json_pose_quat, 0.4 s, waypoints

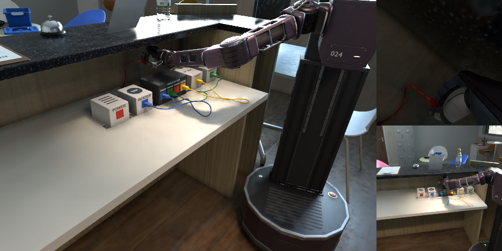R 147 -771 883, -26 -68 -68, -41 -57 72, 8, tips 12 28 105, 17 49 105, 4 49 105, -11 43 102, -23 46 91. Base. Camera 1190 -187 1257, -81 -29 -51, -35 93 4
{"arm": {"position": [0.147, -0.771, 0.883], "rotation": [0.395, 0.884, -0.246, -0.037], "gripper": 0.008, "thumb": [0.012, 0.028, 0.105], "index": [0.017, 0.049, 0.105], "middle": [0.004, 0.049, 0.105], "ring": [-0.011, 0.043, 0.102], "little": [-0.023, 0.046, 0.091]}, "base": [0.000, 0.000, 0.000]}

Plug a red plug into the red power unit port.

{"arm": {"position": [0.246, -0.651, 0.885], "rotation": [0.211, 0.924, -0.316, -0.036], "gripper": 0.000, "thumb": [0.012, 0.042, 0.100], "index": [0.017, 0.040, 0.102], "middle": [0.004, 0.046, 0.104], "ring": [-0.010, 0.042, 0.102], "little": [-0.023, 0.045, 0.091]}}
